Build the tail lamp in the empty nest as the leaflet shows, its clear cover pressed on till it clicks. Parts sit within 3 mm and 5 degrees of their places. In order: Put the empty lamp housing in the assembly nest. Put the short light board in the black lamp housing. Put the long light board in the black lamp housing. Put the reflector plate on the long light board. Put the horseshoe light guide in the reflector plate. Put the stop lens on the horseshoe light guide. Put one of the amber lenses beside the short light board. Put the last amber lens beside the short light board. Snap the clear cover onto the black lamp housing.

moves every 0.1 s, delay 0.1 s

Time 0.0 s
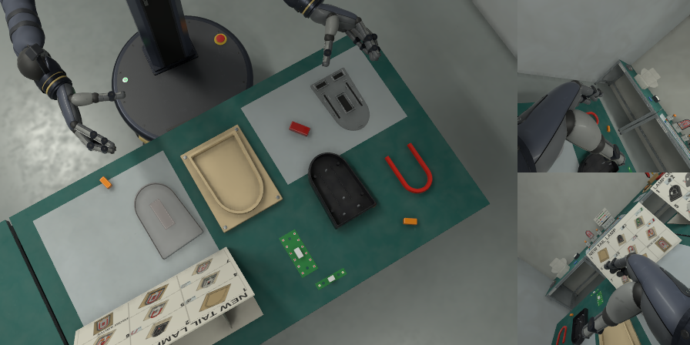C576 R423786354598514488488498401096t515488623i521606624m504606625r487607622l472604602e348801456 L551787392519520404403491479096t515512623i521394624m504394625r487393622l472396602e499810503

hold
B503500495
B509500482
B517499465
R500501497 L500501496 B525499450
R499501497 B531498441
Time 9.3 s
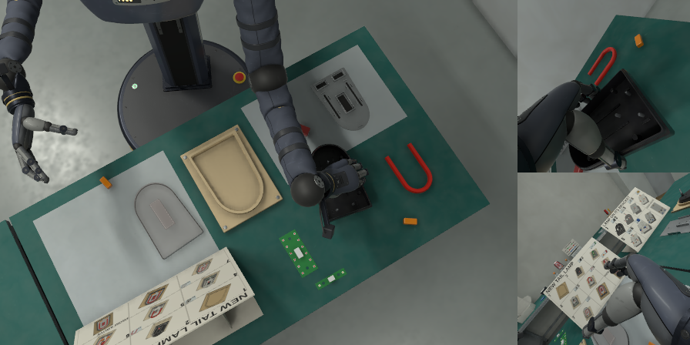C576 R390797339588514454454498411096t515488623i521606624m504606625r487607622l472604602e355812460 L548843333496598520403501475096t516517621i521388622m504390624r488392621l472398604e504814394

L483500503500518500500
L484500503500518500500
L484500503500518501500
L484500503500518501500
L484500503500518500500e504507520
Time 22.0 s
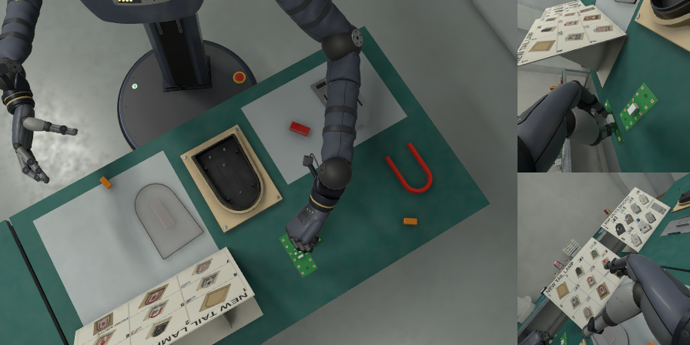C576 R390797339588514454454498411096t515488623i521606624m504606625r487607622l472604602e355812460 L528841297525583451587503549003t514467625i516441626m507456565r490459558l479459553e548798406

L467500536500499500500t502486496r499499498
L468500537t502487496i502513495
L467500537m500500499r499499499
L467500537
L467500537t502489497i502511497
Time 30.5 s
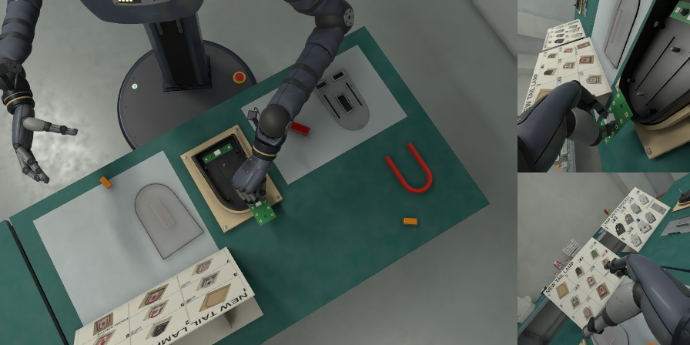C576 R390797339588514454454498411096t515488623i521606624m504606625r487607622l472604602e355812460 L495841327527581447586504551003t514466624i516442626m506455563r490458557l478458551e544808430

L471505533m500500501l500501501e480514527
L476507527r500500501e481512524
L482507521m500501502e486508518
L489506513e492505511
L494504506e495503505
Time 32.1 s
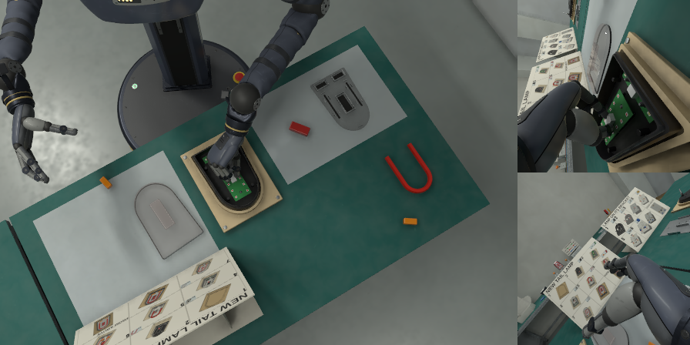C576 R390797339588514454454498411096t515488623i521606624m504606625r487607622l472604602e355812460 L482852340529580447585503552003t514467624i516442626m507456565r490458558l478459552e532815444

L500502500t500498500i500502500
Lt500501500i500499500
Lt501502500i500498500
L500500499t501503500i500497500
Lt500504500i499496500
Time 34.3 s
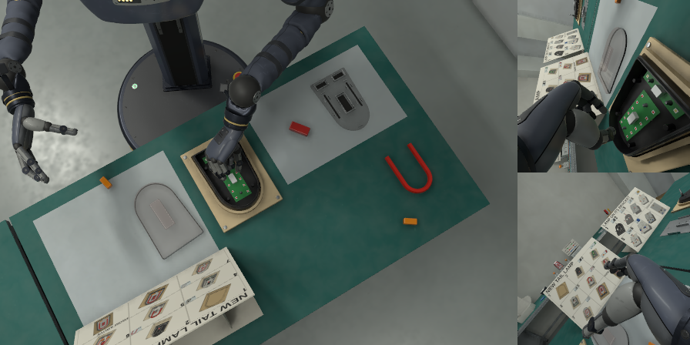C576 R390797339588514454454498411096t515488623i521606624m504606625r487607622l472604602e355812460 L482840340529580447585503552015t515474625i515431626m506456574r490460566l479461560e535814441

Lt500526501i500473501
Lt500533498i500470498
Lt500527496i501477496
Lt500515497
hold
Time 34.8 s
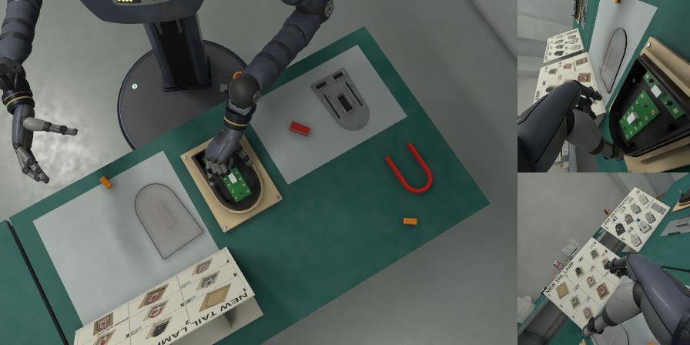C576 R390797339588514454454498411096t515488623i521606624m504606625r487607622l472604602e355812460 L482840340529580447585503552067t515509624i515397625m506456574r490460566l479461560e535814441

hold
hold
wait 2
L507485500500501500500t500495501i499512502
L515470500501501500500t500489501i499518497
L526464502501502501500t500486501i500516496
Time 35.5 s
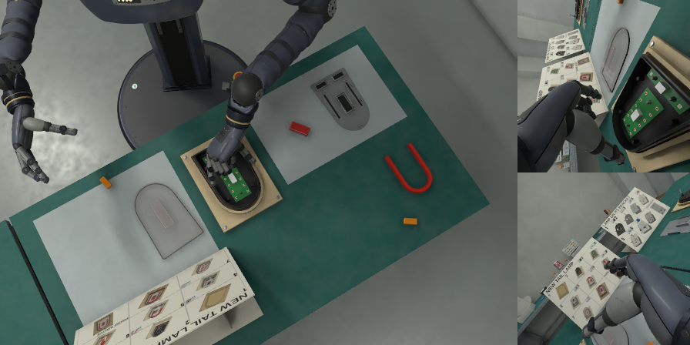C576 R390797339588514454454498411096t515488623i521606624m504606625r487607622l472604602e355812460 L485834340529580447586503551061t515507624i515406625m506456574r490460566l479461560e539811439

L537466504501503501500t500488498i500513487
L542472506501503501500t500490492i501512485
L543479509501502500500t500488484i501511488e541453515
L542487512501502500500t501490485i501503495e536448522
L541494514501503501500t501490489i500502499e531442525
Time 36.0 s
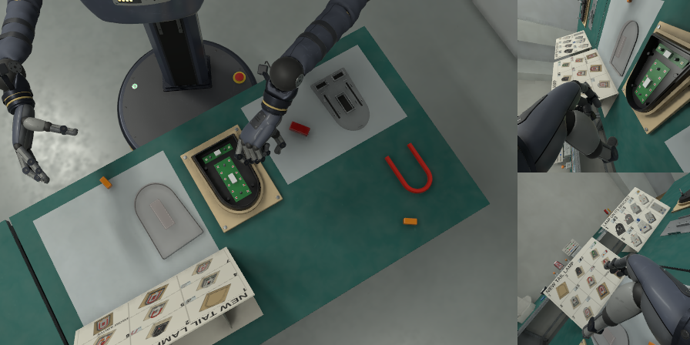C576 R390797339588514454454498411096t515488623i521606624m504606625r487607622l472604602e355812460 L507820345525581447588503547031t516486611i516425608m506456574r490460566l479461560e562787445

L541498516501503500500t500499501i501503499m500500499e521449529
L539500519501503500500t500501500i500501500m500501500e504472535
L538500522501502500500t500498499i500501500e493489540
L538500524501502500500t500493496i500503500m500500499r500500499l500500499e487496540
L537501526501502500500t500499498i500499500m500499500r500501500l501500500e478510540
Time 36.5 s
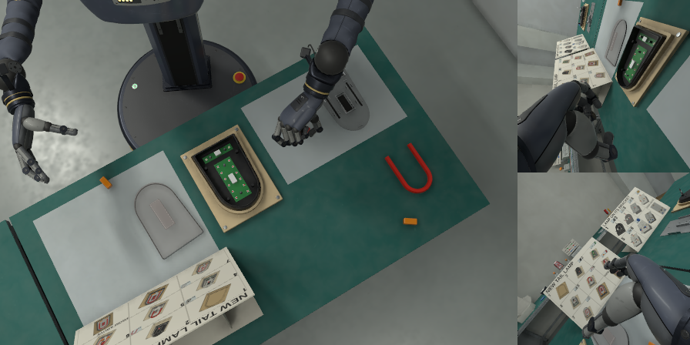C576 R390797339588514454454498411096t515488623i521606624m504606625r487607622l472604602e355812460 L527819354521582447591504542026t516483608i516426607m506457574r490460566l479461560e566772460

L536502528501502500500t500499499i500499500e469524538
L532503529502503500500m500500501r500500501e469525531
L528506529502503500500e471521523
L523508525502502500500e478514517
L517509519502502500500
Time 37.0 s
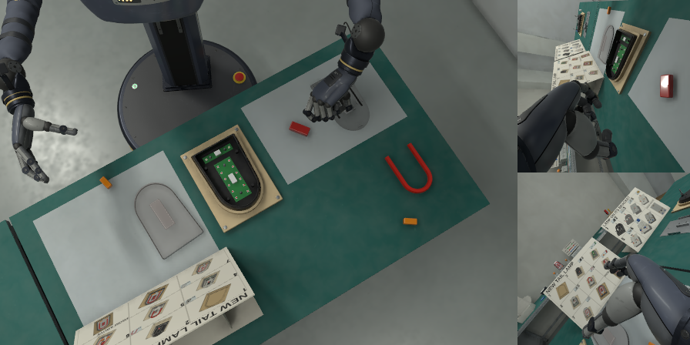C576 R390797339588514454454498411096t515488623i521606624m504606625r487607622l472604602e355812460 L545821371518583447593504537024t516480606i516426607m506456574r490460566l479461560e549781480

L510508512501502500500
L505505506501501501500e494508501
Le496507499
L500501501
hold
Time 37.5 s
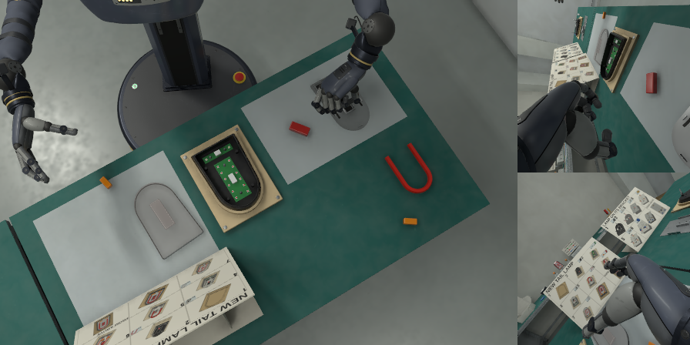C576 R390797339588514454454498411096t515488623i521606624m504606625r487607622l472604602e355812460 L548823374516584448593504536024t516480606i516426607m506456574r490460566l479461560e546784481

hold
B500500502
B500500512
B500500529
B500500544
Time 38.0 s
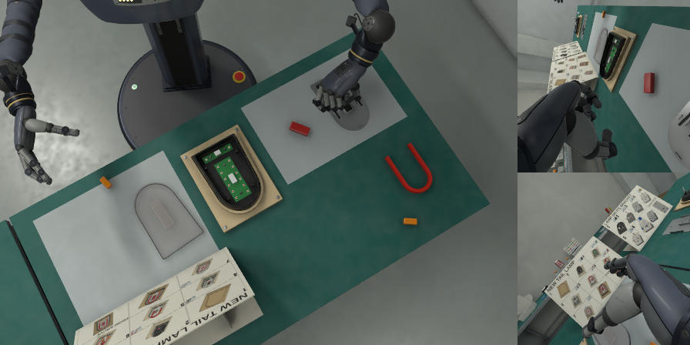C576 R392797337589514456456498410096t515488623i521606624m504606625r487607622l472604602e355812459 L550823377518584449592504538024t516480606i516426607m506456574r490460566l479461560e546784483

R501499500 L501500501 B500500550
B500500545
B500500530
hold
R499501500 L499500498
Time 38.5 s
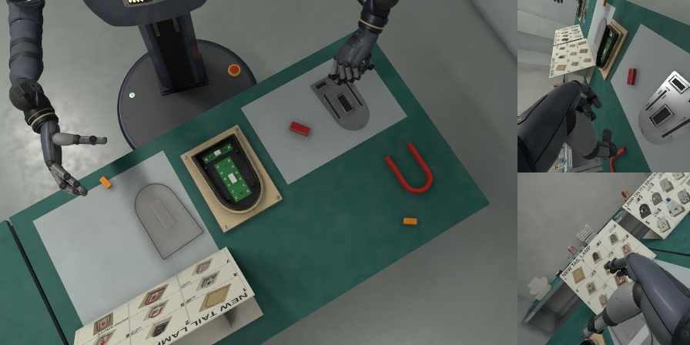C576 R409797332594514470470498405096t515488623i521606624m504606625r487607622l472604602e354812446 L559823395525584452586504551024t516480606i516426607m506456574r490460566l479461560e539784500

hold
hold
hold
R500501500 L500501500
R500506500e500506500 L500506500e500506500
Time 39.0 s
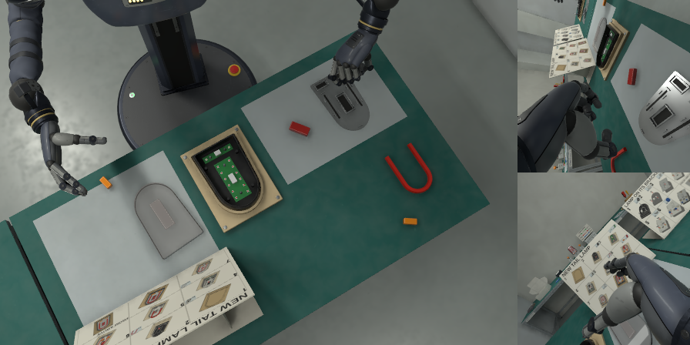C576 R409797332594514470470498405096t515488623i521606624m504606625r487607622l472604602e354812446 L558824394525584452586504551024t516480606i516426607m506456574r490460566l479461560e539784499

R500514500e500515500 L500514500e500515500
R500521500e500520500 L500521500e500521500
R500525500e499520501 L500525500e499522500
R500525500e499519501 L500524500e499522500
R500521500e499520500 L500521500e500520500
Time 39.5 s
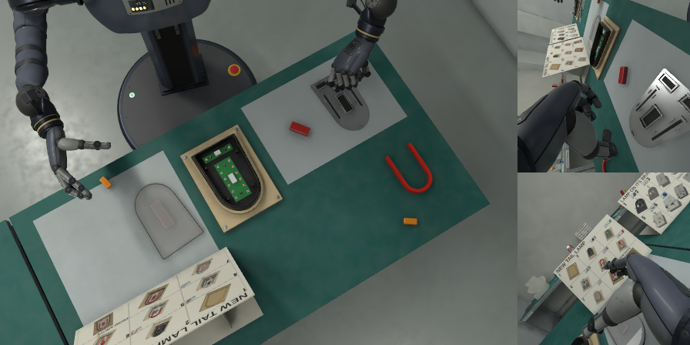C576 R409809332594514470470498405096t515488623i521606624m504606625r487607622l472604602e354822446 L559835394525584452586504551024t516480606i516426607m506456574r490460566l479461560e538794499

R500518500e500521499 L500518501e500520501
R500513500e502522498 L500514501e501519501
R500506500e502513499
Re501503500 L500501499
L500500499
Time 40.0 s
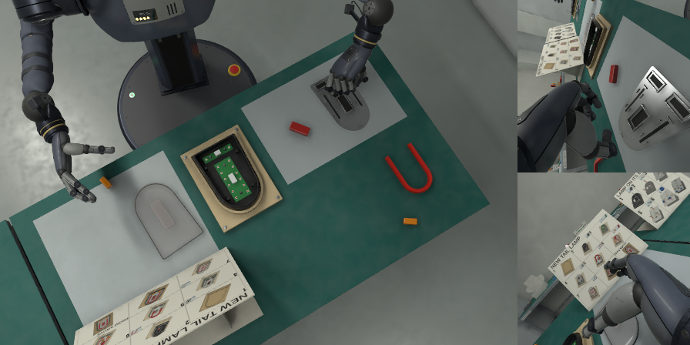C576 R409814332594514470470498405096t515488623i521606624m504606625r487607622l472604602e354830446 L559841394525584452586504551024t516480606i516426607m506456574r490460566l479461560e539801499

hold
hold
L500511501
L499522502
L499528502
L500528501
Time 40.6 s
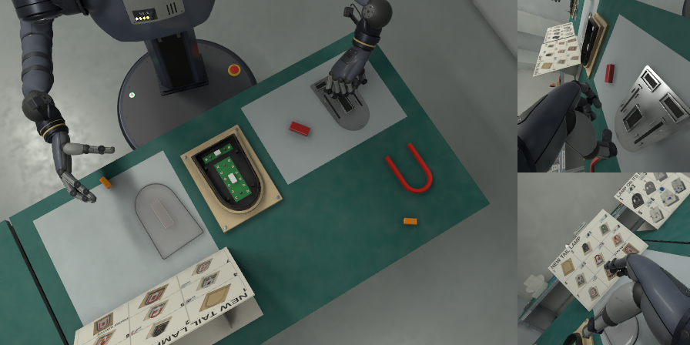C576 R409815332594514470470498405096t515488623i521606624m504606625r487607622l472604602e354830446 L558846395525584452586504551024t516480606i516426607m506456574r490460566l479461560e538803499

L500517501500500499500
L500505500
R499500500
hold
L500501500
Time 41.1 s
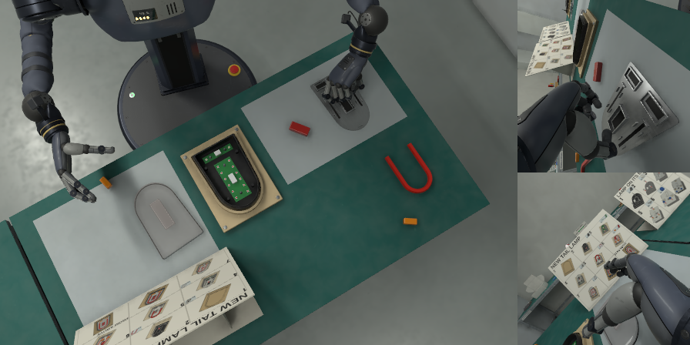C576 R409815332594514470470498405096t515488623i521606624m504606625r487607622l472604602e354829446 L558853395526584452586503551024t516480606i516426607m506456574r490460566l479461560e536805498

L500505500
L500509500500499501500
L500512500
L500513500t501497500i501504500
L500511500t501496500
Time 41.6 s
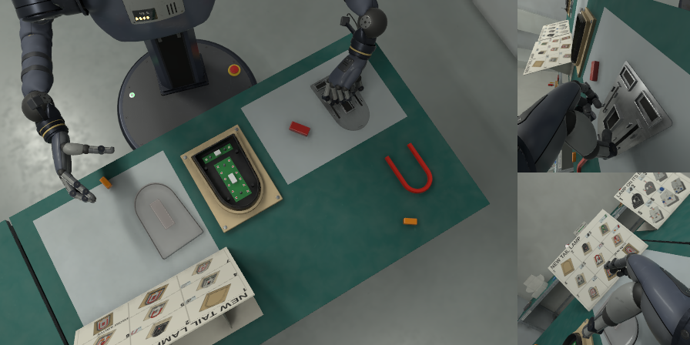C576 R409815332594514470470498405096t515488623i521606624m504606625r487607622l472604602e354829446 L559857395525584452586504552024t516480606i516426607m506456574r490460566l479461560e535807498

L500507500i501505500
L500504501t500497500i500505500
L500502501t500497500i500505500
L500501500i500505500
Lt501497500i500500501
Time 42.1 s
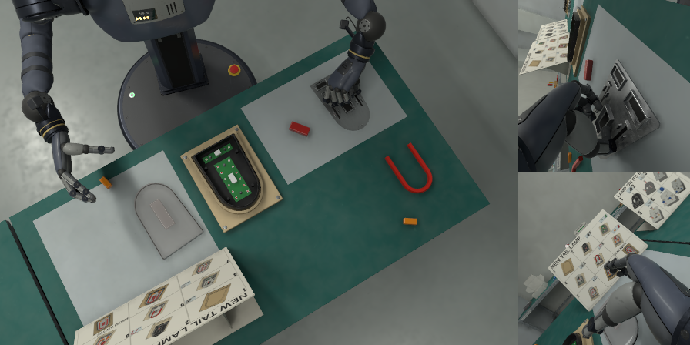C576 R409815332594514470470498405096t515488623i521606624m504606625r487607622l472604602e354829446 L559861395525584452586504552015t517475606i517433608m506456574r490460566l479461560e534808497

Lt500500499i500502499r500500499
Lt501496499i501505498m500500497r500500497l500500498
L500498500t501493498i502509496l500500497
L500485500t501492498m500500497r500500497
L498472499t500490497i501510496m500500497r500500497l501500497
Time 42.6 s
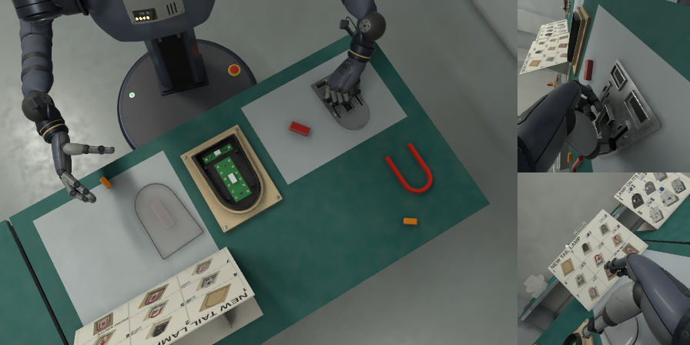C576 R409815332594514470470498405096t515488623i521606624m504606625r487607622l472604602e354829446 L559860395525584452586504552014t517474607i518435607m506456572r490460564l479461557e534808497

L492466495t500492497i501509497m500500497r500500497
L484467489t500495498i501506498m500500497r500500497l501500498e510489501
L473475480t500496498i501505498m500500497r500500497l500500498e514492495
L463484474m500500497l500500498e514499488
L458492471501501501500m500500497r500499498
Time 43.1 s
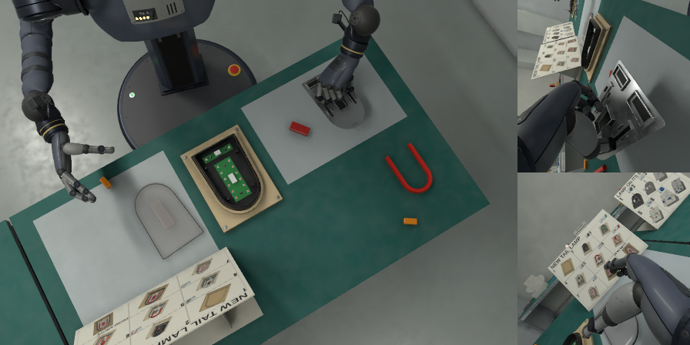C576 R409815332594514470470498405096t515488623i521606624m504606625r487607622l472604602e354830446 L547843387525584452586503552013t517474607i518434608m506456567r490460559l479461554e541803496

L456497470t500495498i501506498m500500497r500499498l500499498
L456499470t500494497i501507497m500499498
L456499470t500493497i501508497m500499498r499499499e507523466
L456500470500500501500i501509496r499499499l500499499e500530461
L456500469t500491496i502510495e493534457
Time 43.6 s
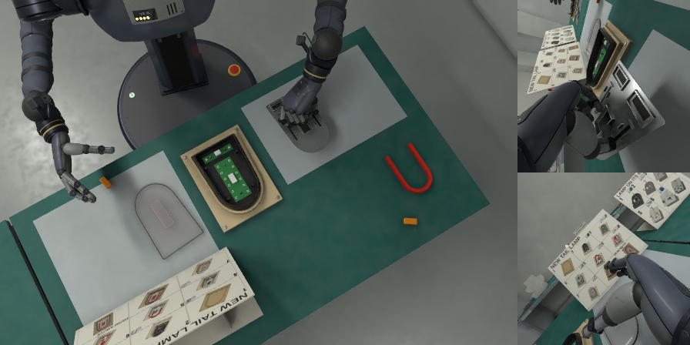C576 R409815332594514470470498405096t515488623i521606624m504606625r487607622l472604602e354830446 L523843370524585453586503551014t517474607i517434608m506455563r490459557l479459552e547813479

L455500469500500501500i502511495r500499499l500499499e486536454
L455500470501500501500r500498499e480535453
L456499470e475532452
L456499470e471528453
L457502471e469524457
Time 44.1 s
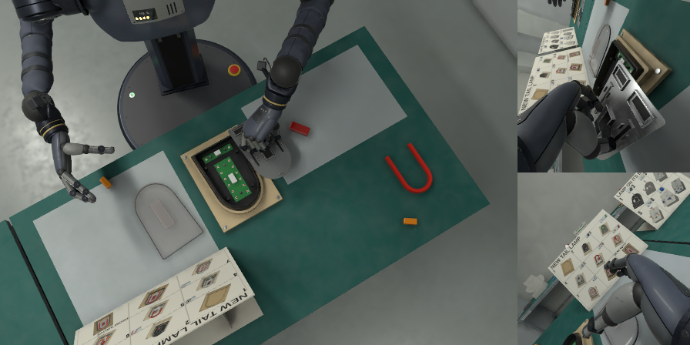C576 R409815332594514470470498405096t515488623i521606624m504606625r487607622l472604602e354829446 L501843355524586455586503552014t517474607i517434608m506455563r490457556l478458551e538828458

L460504473501501501500e469518462
L467506478
L475506483
L485505490
L493503496
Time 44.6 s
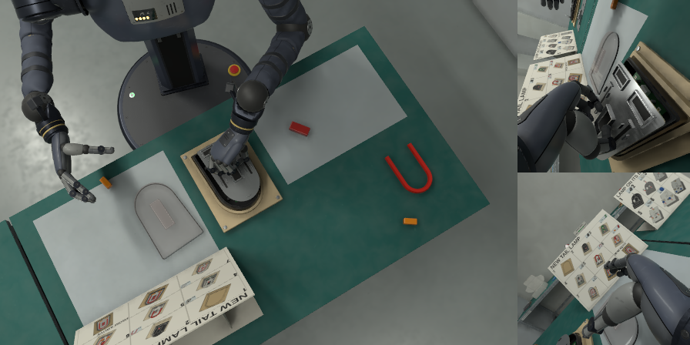C576 R408815332594514470470498405096t515488623i521606624m504606625r487607622l472604602e354829446 L482846342523586455586503551014t517474607i517434608m506455563r490457556l478458551e522837438

L497502499500500501500t500492497i502509496
Lt499496498i501507498
Li501506498
hold
Ll500500501
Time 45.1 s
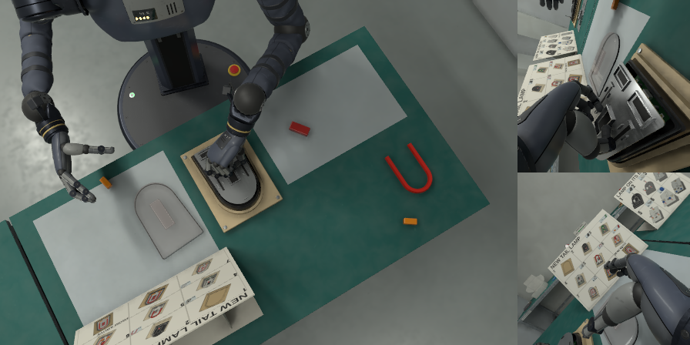C576 R409815332594514470470498405096t515488623i521606624m504606625r487607622l472604602e354829446 L482846341523587455586504551014t517474607i517434608m506455563r490457556l478458551e522838438

Lt500497498
L501500500
hold
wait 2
L500498501504500502500
L500498501507500505500
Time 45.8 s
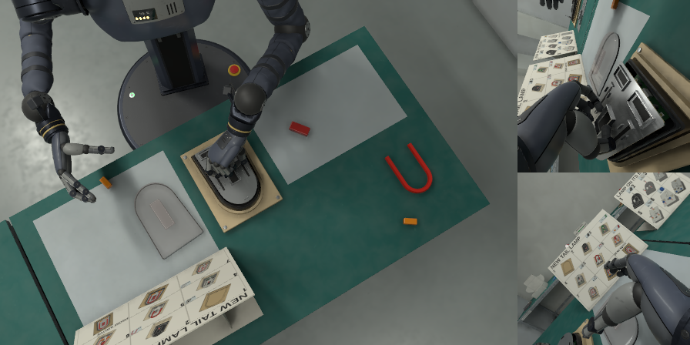C576 R409815332594514470470498405096t515488623i521606624m504606625r487607622l472604602e354829446 L482846342522588458586504551014t517474607i517434608m506455563r490457556l478458551e522837437

L500502500505500504500
L500507500
L500508500
L500506500
L501504499
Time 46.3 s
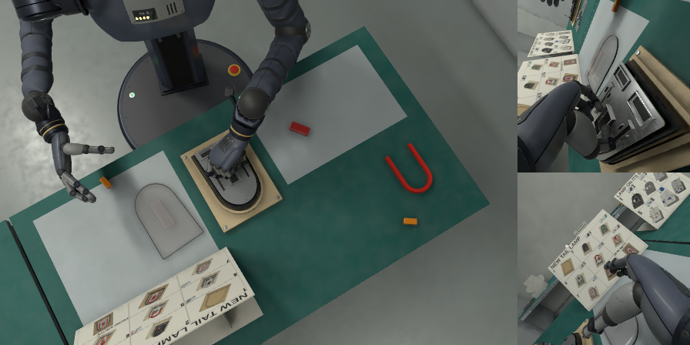C576 R409815332594514470470498405096t515488623i521606624m504606625r487607622l472604602e354829446 L482849342518590461586504551014t517474607i517434608m506455563r490457556l478458551e522837437

L501503498
L501503499498500499500
L500504500497500498500
L499505501497500498500
L499505500i501504498
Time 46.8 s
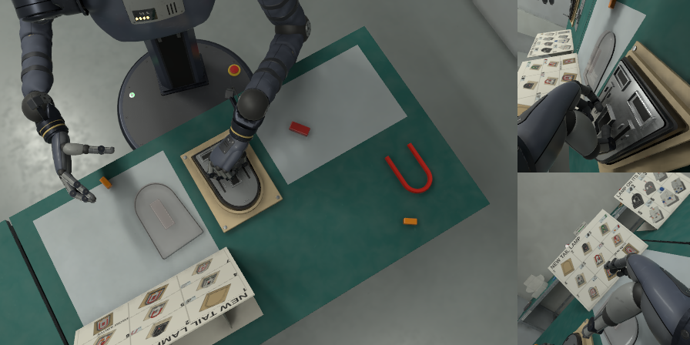C576 R409815332594514470470498405096t515488623i521606624m504606625r487607622l472604602e354829446 L482851341520589459586504551014t517474607i517434608m506455563r490457556l478458551e522837438

L500504500499500499500t500499499i500502499
L500502500t500501500i500499500
L500501500t500503500i500498500
Lt500504501i500497500
Lt499505500i499496500
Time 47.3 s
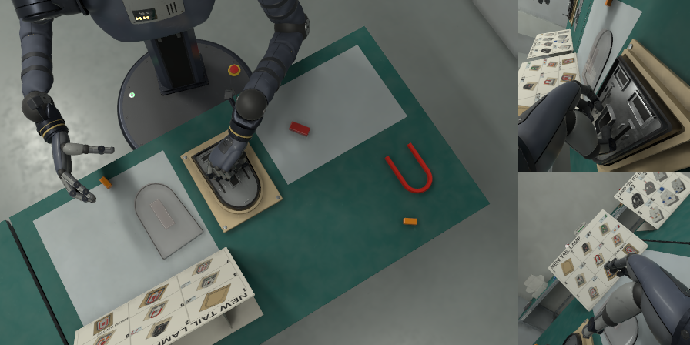C576 R409815332594514470470498405096t515488623i521606624m504606625r487607622l472604602e354829446 L482853341521588458586504551016t517475607i518432608m506455563r490457556l478458551e522838440

Lt499502500i499496500m500501505r500502503l500500502
Lt500501499m500502507r500501503l501502505
L500499500t500501499i500497499m500502508r500502507l500501503
L500493500m500500506r500500504l501503504
L502487500t500501500m500499504r500500503l501501503
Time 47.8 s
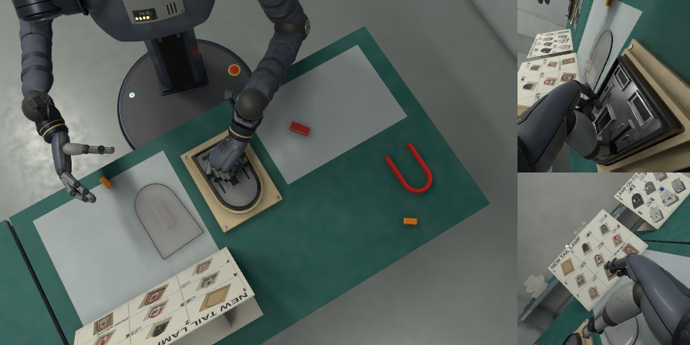C576 R409815332594514470470498405096t515488623i521606624m504606625r487607622l472604602e354829446 L482852341521588458586504551022t517479606i517427608m506457571r490459561l478460555e522838440

L509485500499500500500r500500502l501501504
L520487501499500499500t499503501i499496500r500500502l501500502e512496501
L534493502499500499500t498510508i498488511m500500501r500500502e521492508
L546497502499500499500t499514515i498482518r500500502l500500501e529487514
L553499502499500499500t500523516i499479515r500501501e532484517
